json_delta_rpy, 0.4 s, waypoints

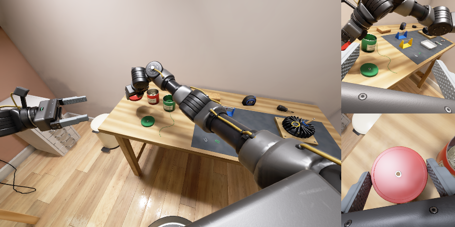R 785 -40 938, 56 17 -81, 28 -96 0, 83. L 560 151 1091, 13 -98 -12, -99 -14 5, 110. Camera 127 -27 1413, 66 -23 -71, -33 -94 0

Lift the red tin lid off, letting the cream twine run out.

{"right": {"position": {"x": -16.5, "y": 38.5, "z": -63.4}, "rotation": {"roll": 0.2, "pitch": -0.1, "yaw": 4.5}, "grip": 0.66}, "left": {"position": {"x": -0.1, "y": -0.3, "z": -0.1}}}
